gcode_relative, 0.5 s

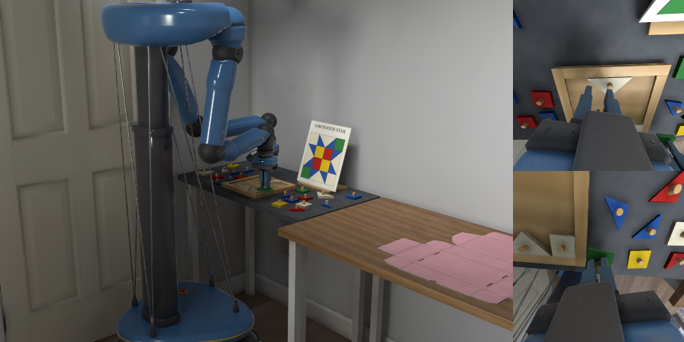R 299 -176 64, 0 0 -100, 28 -96 0, 11. L 466 -5 64, 0 0 -100, -22 -97 0, 25. Base. Camera -1365 -2098 810, 62 74 -26, 77 -64 0

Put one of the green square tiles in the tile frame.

T1 G91 G1 X12.7 Y120.2 Z5.3 A0.0 B0.0 C4.3 S0.0
T2 G91 G1 X-10.5 Y117.4 Z0.0 A0.0 B0.2 C6.6 S25.6
